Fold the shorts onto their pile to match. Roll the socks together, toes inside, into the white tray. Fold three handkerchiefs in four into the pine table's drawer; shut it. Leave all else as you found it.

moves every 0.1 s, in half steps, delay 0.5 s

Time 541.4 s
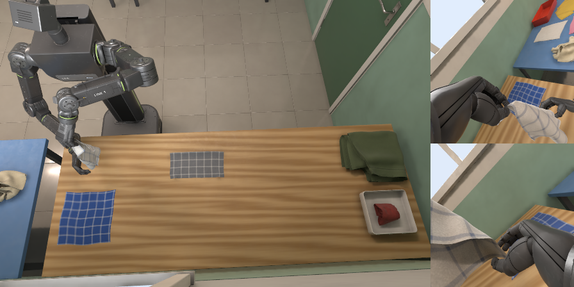C568 R348823350591505460460500408019t513524604i517555605m503557605r489556602l477558592e261823437 L359752356500600500546500589000t513463602i518453605m504456603r490458603l477457592e434721416

Rt500498501m500498500
Rt500499500m500501500r500498500l500497499
Rt500504499i500497499m500499500
Rt500499500i500500501
Rt500504499i500499500
Rt501508498i500497499m500498500
Rt500498501i500499500m500501501
Rt500501500i500497500m500499500
Rt499495502i500501501m500499500
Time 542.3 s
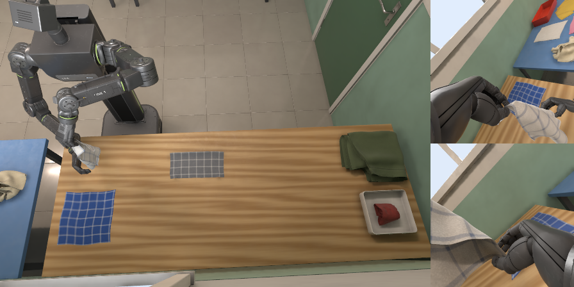C568 R348823350591506460460500408012t513528603i517552605m503554605r489552602l476554591e261823437 L359752356500600500546500589000t513463602i518453605m504456603r490458603l477457592e434721416

Rt500499500m500499500r500498500l500498500
Rt500504499i500498499m500498500
Rt500499500i501500500m500499500
Rt500504499i500497499
Rt501508498i500496499m500498499
Rt501512496i499493498m500497499
hold
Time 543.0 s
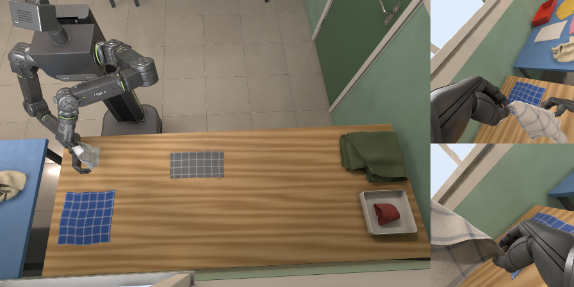C568 R348823350591506460460500408010t513529604i517551605m503552605r489551602l476552591e261823437 L359752356500600500546500589000t513463602i518453605m504456603r490458603l477457592e434721416

Rt499495502i500502501m500501501r500498500l500498500
Rt500500501i500499499m500500501r500495500l500495500
Rt501506498i500496498m500498499
Rt501511496i500494498m500497499r500496500
Rm500497499
hold
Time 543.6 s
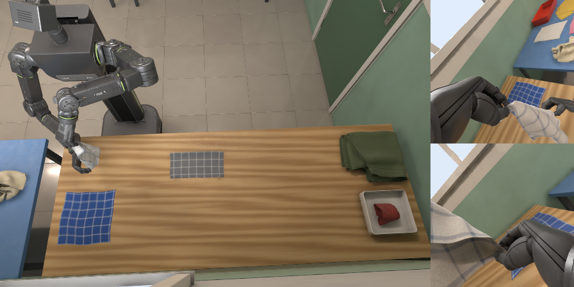C568 R348823350591506460460500408000t513536602i517547604m503549604r489550602l476551591e261823437 L359752356500600500546500589000t513463602i518453605m504456603r490458603l477457592e434721416

Rl501499500
Rt501510496i500493498m500498499r500499500
hold
hold
Rl500499500
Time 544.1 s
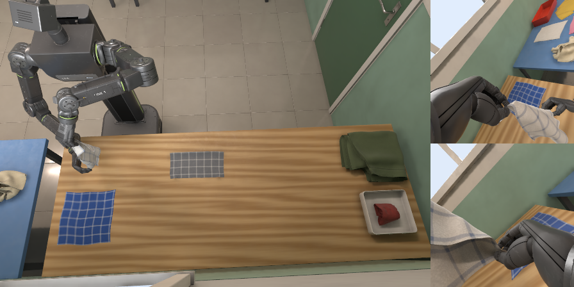C568 R348823350591506460460500408000t513536603i518547604m503548604r489544602l476546591e261823437 L359752356500600500546500589000t513463602i518453605m504456603r490458603l477457592e434721416

hold
hold
hold
hold
hold
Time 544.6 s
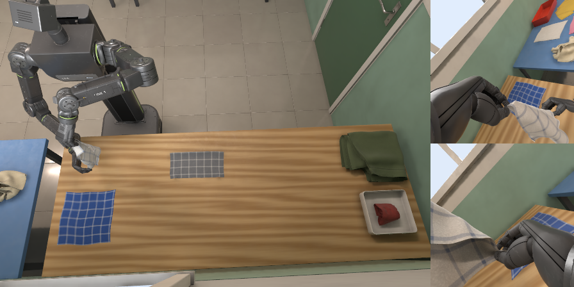C568 R348823350591506460460500408000t513536603i518547605m503547604r489543602l477546591e261823437 L359752356500600500546500589000t513463602i518453605m504456603r490458603l477457592e434721416

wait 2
R491488501500492504500 L502502503498500501500
R481480500502486511500 L505504504497500502500
R473470498502478515500 L507506503495502503500
R466466498504474518500 L508508502495502503500
R462460495505470520500e402390417 L511510503493502504500
R458456497505468523500e404368416 L515512505493500504500e520508513
R456452497504468526500e412348418 L517514504491500505500
R454448498502470527500e425330424 L518518506493502507500
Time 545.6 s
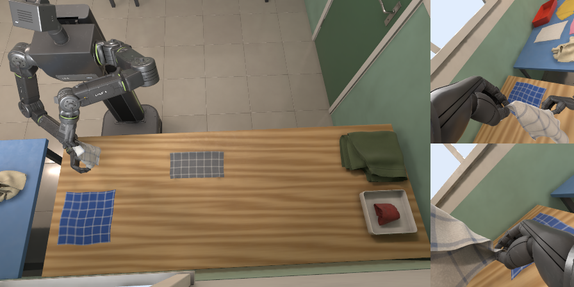C568 R347821350593509464464499407000t513536603i518547605m503547604r489543602l477545591e257821435 L360753356499600499546501589000t513463602i518453605m504456603r490458603l477457592e434721417

R449444497502472529500e439312432 L520522506493502511500
R446440496502474529500e452300445 L526526505491504512500
R443434495501474532500e466304464 L528530504491504515500
R442430498501474532500 L531532504491504515500
R448428499499474533500 L526532505491504515500
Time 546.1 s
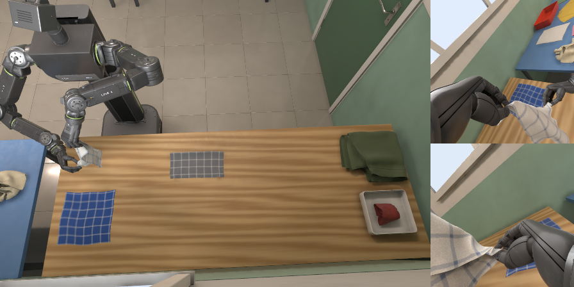C568 R338812350596526487487498401000t513536603i518547605m503547604r489543602l477545591e235792416 L363756356496600493547508588000t513463602i518453605m504456603r490458603l477457592e440724420

R455428500498476532500 L525534506491504515500
R465426500495480534500 L521532504491504515500
R474424500492484536500 L517532504492504517500
R481420500488488538500 L514534503494504520500
R485420502486490539500 L512532504495504519500
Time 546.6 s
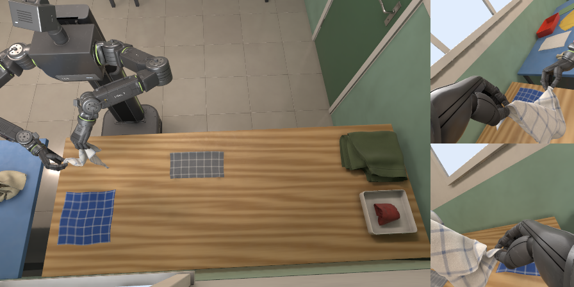C568 R328801350590544503504497400000t513536603i518547605m503547604r489543602l477545591e229761409 L368761357486598488548518586000t513463602i518453605m504456603r490458603l477457592e446730424

R488430503486492534500 L509526504497504518500
R492446502489496528500e536416520 L507520503497504514500
R495458503492496521500e522450517 L504516502497502511500
R494464501493498519500e514466515 L501514502496502509500
R493460500491498520500e509470518 L501514502496502509500
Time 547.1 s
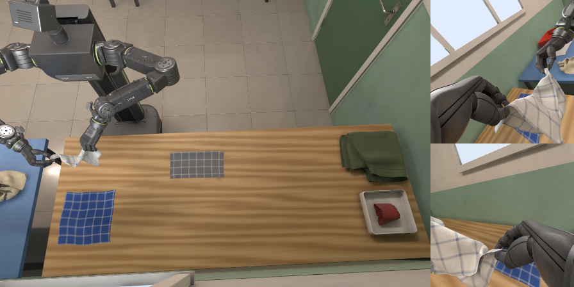C568 R321784350574566510518494402000t513536603i518547605m503547604r489543602l477545591e233724412 L371769357472594482547530583000t513463602i518453605m504456603r490458603l477457592e453740431

R492452502490498522500e505474520 L504518502497502511500
R496446505490496525500e500480519 L507520503497502514500
R496446505490496525500e495490515 L507520503497502514500
R496456505491496520500e492498510 L504516502497502511500
R497474502e495502503
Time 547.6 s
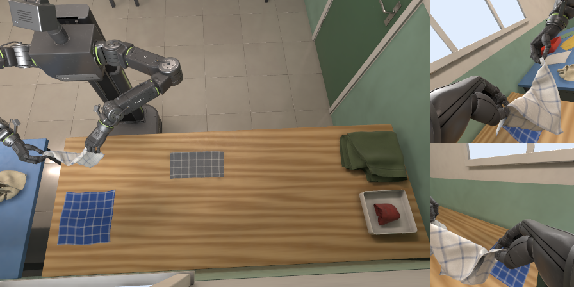C568 R319776350563577507522491403000t513536603i518547605m503547604r489543602l477545591e238713416 L372773357465592481546535582000t513463602i518453605m504456603r490458603l477457592e455743433

Re497504499 L499504503
R498496501498500501500
hold
hold
hold
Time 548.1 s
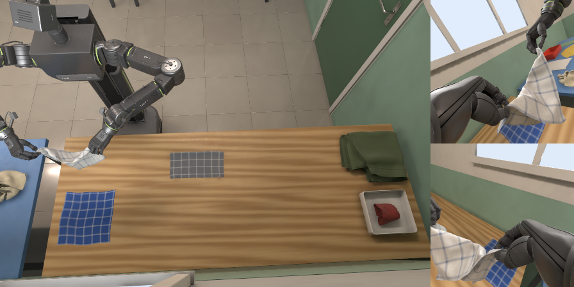C568 R318766350550587503526488404000t513536603i518547605m503547604r489543602l477545591e238708420 L373777357456588480544541580000t513463602i518453605m504456603r490458603l477457592e457747436

hold
hold
hold
hold
hold
hold
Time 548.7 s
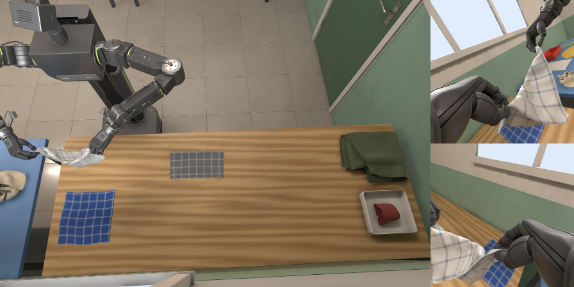C568 R318766349549587502527487404000t513536603i518547605m503547604r489543602l477545591e238708420 L373777357456587480544541580000t513463602i518453605m504456603r490458603l477457592e457747436

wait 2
Lt501496499i499505499m499499501r500497500l500497500
L501500502t500504501i499500500m499495502r500493500l501495500
L502500503501500502500t500508502i499497500m499494502r500491500l500494500
L504500502t500512502i500493500m500492501r500493499l500493500
L502498503502500503500t500507501i500496500m500497500r500496500
L502498503t500508500i500494500m500494500r500493500l500492500
L502500503502500503500t500502500i500499500m500498500r500497500l500496500
L503500505502500503500t500506500i500494500m500494500r500493500l500493500
Rm500498500 L503502505506498506500t500502500i500498500m500498500r500497500l500497500
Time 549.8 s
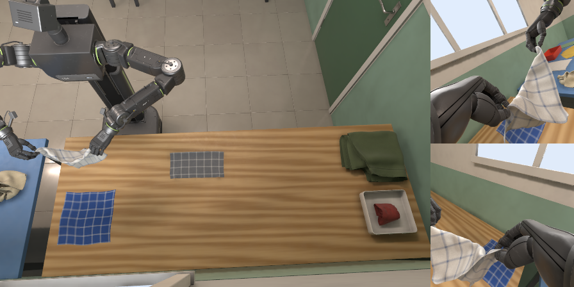C568 R318766349549587502527487404000t513536603i518547605m503547604r489543602l477545591e238708420 L373777357456587480544541580004t512468604i518452605m503451605r490451602l477452592e457747436

L505512511516496511500t500505500i500495500m500495500r500495500l500494500
L505524516524492516500t500502500i500498500m500498500r500498500l500498500
Ri499493498r500499500 L506536522530490522500t500504500i500496500m500496500r500496500l500496500
L506546525533488522500t500502500i500498500m500498500r500498500l500498500
Rt502509497 L506552525533488522500t500504500i500496500m500497500r500497500l500496500
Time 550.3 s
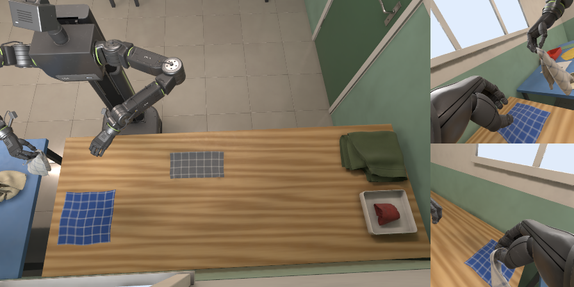C568 R318766349549587502527487404000t512538602i518547605m503547604r489543602l477545591e238708420 L374777357454587481543540581020t512477604i518444605m503444605r490444602l477443592e457748437

Ri499493497m500498499l500499500 L502554522531488523500r500498500
L494554520528488527500i500498500m500498500
Rr500499500 L484558517526486531500e500518493
Rm501497499 L472562515524486532500e492518484
L462564511522486531500
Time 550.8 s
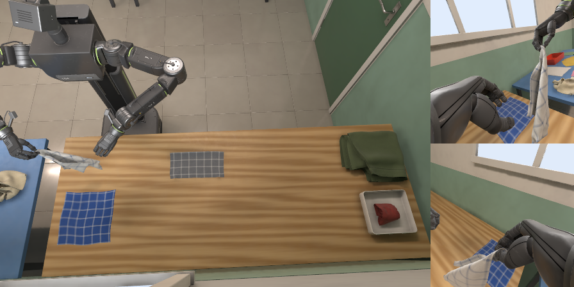C568 R318766350549587502527487404000t512538602i518546605m503546604r489543602l477545591e238708420 L375785362442581495531528591030t512482604i518440605m503439605r490439602l477437592e459751440

L457562510521486530500
L455558511520488528500
L461548512516490523500
L469538510514492519500
L483524506
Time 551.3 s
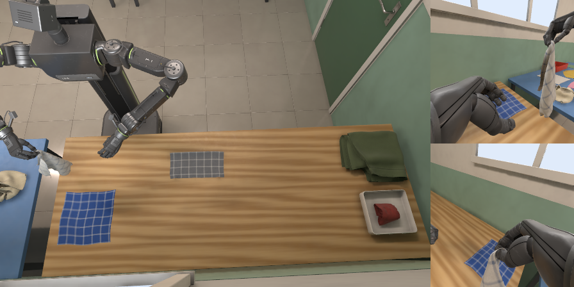C568 R318766350549587502527487404000t512539602i518546605m504546604r489542602l477544591e238708420 L371797365426567503517515597034t512484604i518438605m503438605r490437602l477435592e458755439

hold
L497502502
hold
hold
hold
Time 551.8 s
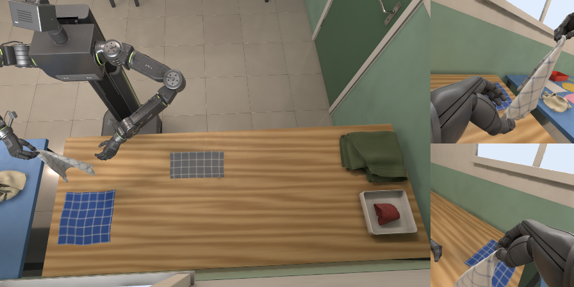C568 R318766349549587502527487404000t512539602i518546605m504546604r489542602l477544591e238708420 L364806366416554505509506599034t512484604i518438605m503438605r490437602l477435592e456764436

hold
hold
L497500502
hold
hold
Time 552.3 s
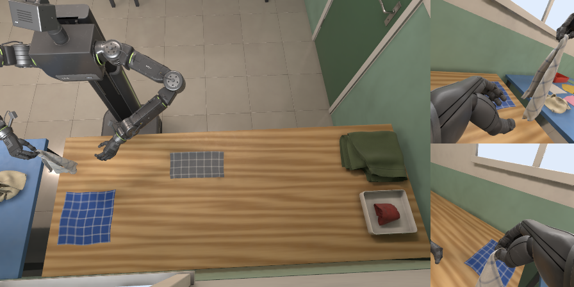C568 R318766350549587502527487404000t512539602i518546605m504546604r489542602l477544591e238708420 L363807366415553504508505599034t512484604i518438605m503438605r490437602l477435592e456766436

hold
hold
L498498504
hold
hold
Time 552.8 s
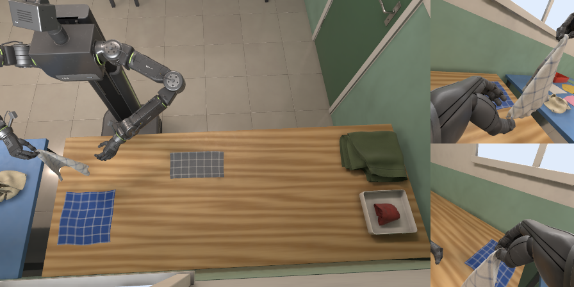C568 R318766349549587502527487404000t512539602i518546605m504546604r489542602l477544591e238708420 L363807366415553504508505599034t512484604i518438605m503438605r490437602l477435592e456767436

hold
hold
hold
hold
hold
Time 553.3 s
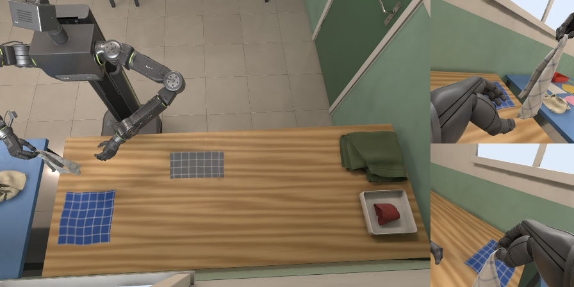C568 R318766350549587502527487404000t512539602i518546605m504546604r489542602l477544591e238708420 L363807366415553504508505599034t512484604i518438605m503438605r490437602l477435592e456767436

hold
hold
hold
hold
hold
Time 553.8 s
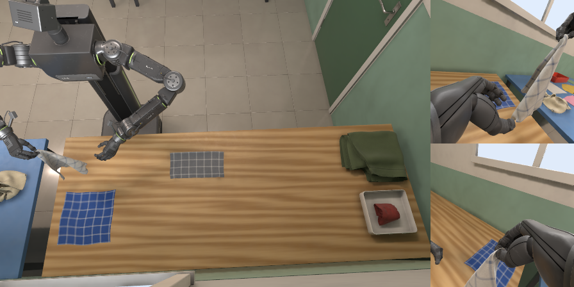C568 R318766350549587502527487404000t512539602i518546605m504546604r489542602l477544591e238708420 L363807366415553504508505599034t512484604i518438605m503438605r490437602l477435592e456767436

hold
hold
hold
hold
hold
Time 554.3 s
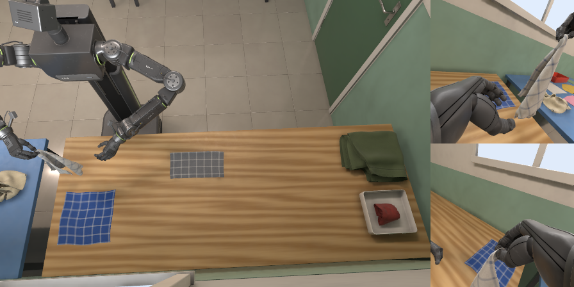C568 R318766350549587502527487404000t512539602i518546605m504546604r489542602l477544591e238708420 L363807366415553504508505599034t512484604i518438605m503438605r490437602l477435592e456767436

hold
hold
hold
hold
hold
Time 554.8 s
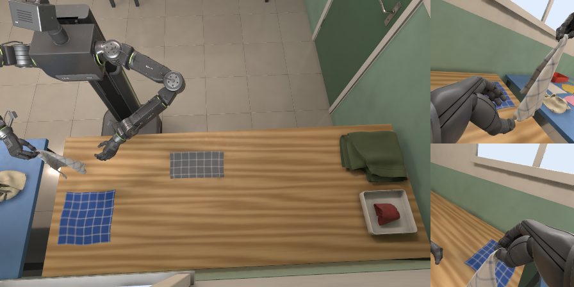C568 R318766350549587502527487404000t512539602i518546605m504546604r489542602l477544591e238708420 L363807366415553504508505599034t512484604i518438605m503438605r490437602l477435592e456767436

hold
hold
hold
hold
hold
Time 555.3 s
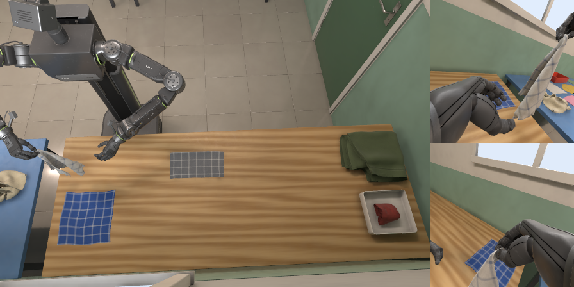C568 R318766350549587502527487404000t512539602i518546605m504546604r489542602l477544591e238708420 L363807366415553504508505599034t512484604i518438605m503438605r490437602l477435592e456767436

hold
hold
hold
hold
hold
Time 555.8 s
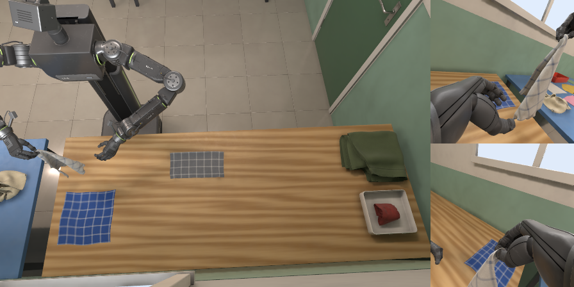C568 R318766350549587502527487404000t512539602i518546605m504546604r489542602l477544591e238708420 L363807366415553504508505599034t512484604i518438605m503438605r490437602l477435592e456767436

hold
hold
hold
hold
hold
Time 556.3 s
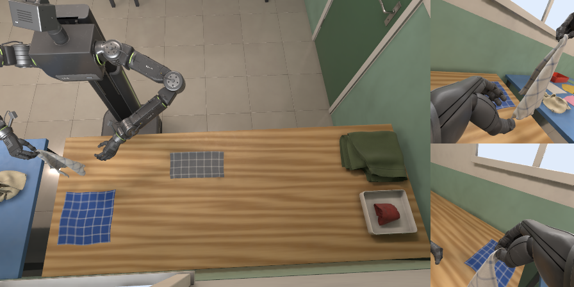C568 R318766350549587502527487404000t512539602i518546605m504546604r489542602l477544591e238708420 L363807366415553504508505599034t512484604i518438605m503438605r490437602l477435592e456767436

hold
hold
hold
hold
hold
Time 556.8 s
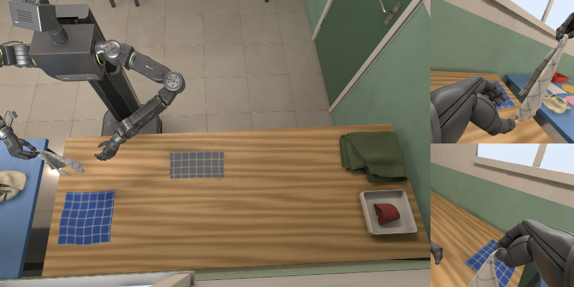C568 R318766350549587502527487404000t512539602i518546605m504546604r489542602l477544591e238708420 L363807366415553504508505599034t512484604i518438605m503438605r490437602l477435592e456767436

hold
hold
R499498503496496500500e492514495 L496502500499496503500
R500498504491492501500e485520495 L494504499500492504500t501499500l500501500
R500500504485488502500e480530494 L492506495500488507500
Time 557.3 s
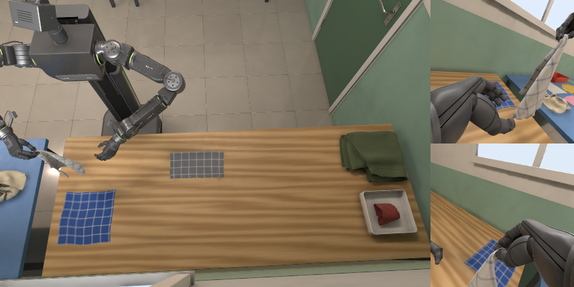C568 R318766350549587502527487404000t512539602i518546605m504546604r489542602l477544591e238708420 L363807366415553504508505599034t512484604i518438605m503438605r490437602l477435592e456767436

R500500504482486502500e477534493 L493508493500486507500
R500500504479484501500e472540493 L492510491500484507500
R500498504478482502500e471544492 L491510489501482509500
R500498504476480503500e470548493 L488512488499480510500i500501500m500501500
R500498504473478502500e471550492 L490512487500478512500
R500500504473478502500e472552493 L490514487500478512500
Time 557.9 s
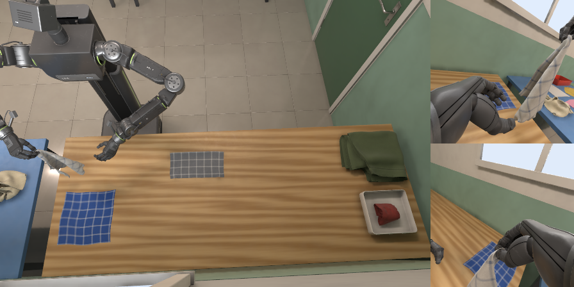C568 R318766350548588499531482407000t512539602i518546605m504546604r489542602l477544591e236710420 L362808366414551501504505600033t513483604i518438605m503438605r490437602l477436592e455771437

R500498504473478502500 L490514487500478512500r500501500
R500498504473478502500 L487514487500478512500
R501498506472478501500 L487512487500476512500
R501500506473478502500 L488512488500476512500
R501500506473480502500 L488512488499478510500
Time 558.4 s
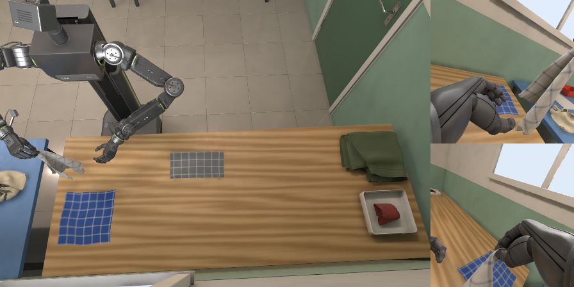C568 R318765350547588491544468416000t512539602i518545605m504546604r489542602l477544591e230719419 L360810362411545489490505599032t513483604i518438605m503438605r490437602l477436592e452785440

R500500504475480501500 L489512490501480509500
R502498503478482502500 L489512490501482509500
R502498503479482501500 L492510491501482509500
R502500503482484502500 L492508491500484507500l500501500
R500500504484488501500 L494506494500488507500t500499500
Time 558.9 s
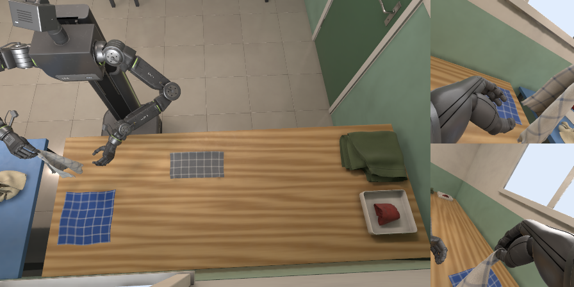C568 R318765350548586482557454432000t512539602i518545605m504546604r489542602l477544591e226727419 L357813359411537475474503597032t513483604i518439605m503438605r490438602l477436592e445799444

R500498504488490500500 L493506497500490504500
R502498503493494500500
hold
R501498502
hold
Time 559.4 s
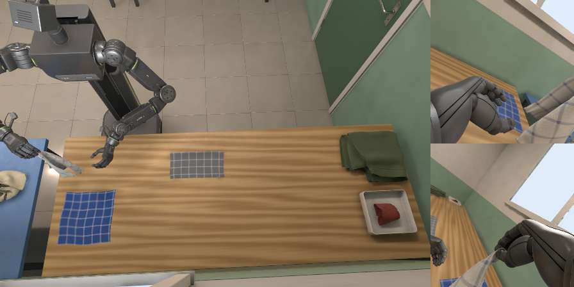C568 R318765350550583475566445448000t512539602i518545605m504546604r489542602l477544591e223735418 L355815356413532464462501593032t513483604i518439605m503438605r490438602l477436592e436810448

hold
hold
hold
R502500503
R503500505 L503498501
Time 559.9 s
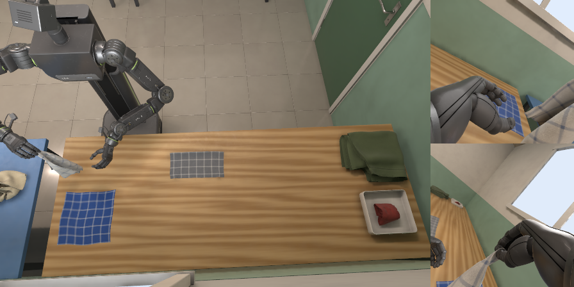C568 R318765350550582473567443453000t512539602i518545605m504546604r489542602l477544591e222739418 L355816355413531461459500591031t513482604i518439605m503438605r490438602l477437592e433813449

hold
hold
hold
hold
hold
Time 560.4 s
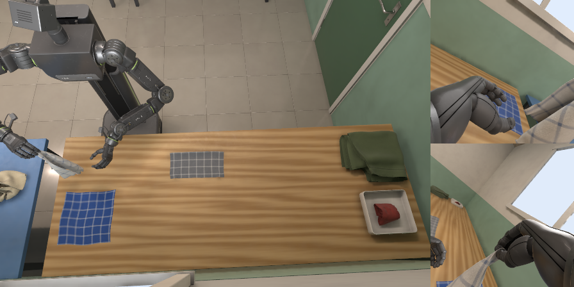C568 R318765350551582473567443453000t512539602i518545605m504546604r489542602l477544591e222739418 L355816355413531461459500591031t513482604i518439605m503438605r490438602l477437592e433813449

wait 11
L491498494499506503500
L485498483498512504500
L477496474499520506500
L473494467497524507500
L470492467497528507500
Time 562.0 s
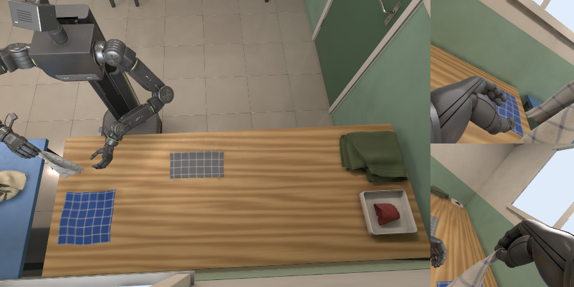C568 R319765350551582473567443453000t512539602i518545605m504546604r489542602l477544591e222739418 L355816355413531461459500591031t513482604i518439605m503438605r490438602l477437592e433813449

L468492468497528507500
L470494474499526506500
L471496480498522504500
R502498503 L471498487499514503500
L470500493
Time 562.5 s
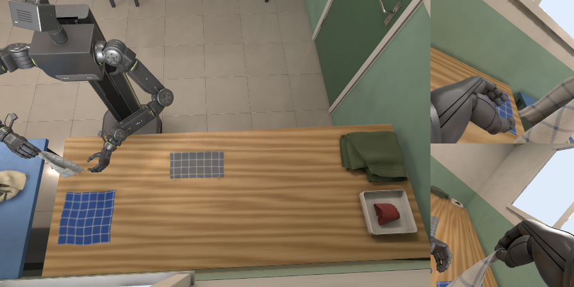C568 R319765350550582473567443453000t512539602i518545605m504546604r489542602l477544591e222739418 L351815351408527471470500595031t513482604i518439605m503438605r490438602l477437592e434810443

L467504497
L467506497
L466506498
L468508498
L471508499
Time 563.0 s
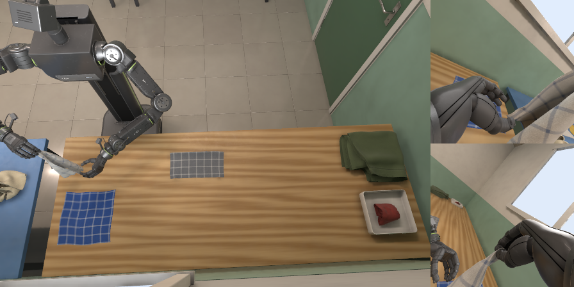C568 R319765350550582473567443453000t512539602i518545605m504546604r489542602l477544591e222739418 L344815346404524485485500599031t513482604i518439605m503438605r490438602l477437592e435801430

L474508500
L478506499
L484504501
L491502501
hold
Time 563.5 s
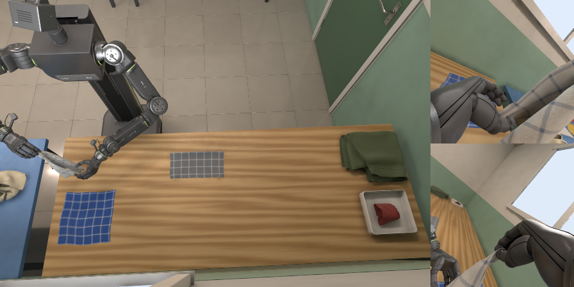C568 R319765350551582473567443453000t512539602i518545605m504546604r489542602l477544591e222738418 L337816345404524486486500599031t513482604i518439605m503438605r490438602l477437592e429804427

hold
hold
hold
hold
hold
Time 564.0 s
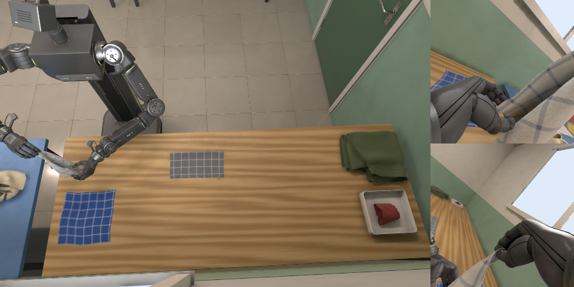C568 R319765350551582473567443453000t512539602i518545605m504546604r489542602l477544591e222738418 L333818344404524486486500599031t513482604i518439605m503438605r490438602l477437592e425807426

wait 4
Lt500499500m500501500r500504500l500504500
Lt500494499i500503500m500502500r500506500l500505500
Lt500499500i500501500m500501500r500503500l500503500
Lt500494499i500503500m500502500r500503500l500503500
Lt500500501m500502500r500499500l501500500
Lt500498500i500501500m500501500r500503500l500503500
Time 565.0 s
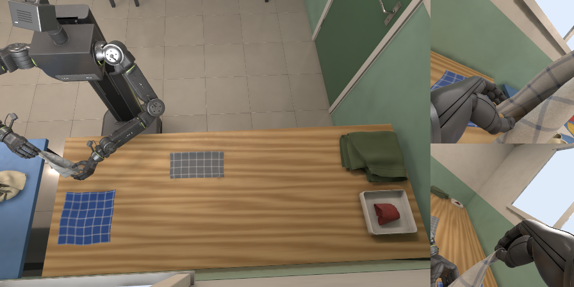C568 R319765350551582473567443453000t512539602i518545605m504546604r489542602l477544591e222738418 L333818344404524486486500599031t513482604i518439605m503438605r490438602l477437592e425807426

Lt500494499i500504499m500503499r500499500l500499500
Lt500499500i500501500m500501500r500502500l500501500
Lt500495499i500503500m500502500r500503500l500502500
Lt500503501i500499501m500500501r500501500l500501500
Lt500496500i500501500m500501500r500503500l500503500
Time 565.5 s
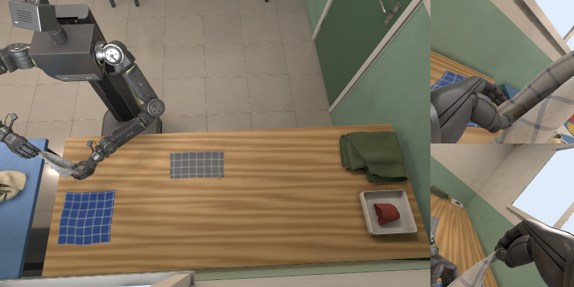C568 R319765350551582473567443453000t512539602i518545605m504546604r489542602l477544591e222738418 L333818344404524486486500599024t513478604i518442605m503441605r490443602l477442592e425807426

Lt500502501i500501500m500502500r500498500l500499500
Lt500499500m500501500r500501500l500501500
Lt500495498i500504499m500503499
Lt500498500i500504500m500504500r500503500l500503500
Lt500497500i500501500m500501500
Lt500494499i500502500m500501500
Lt500502500i500499500
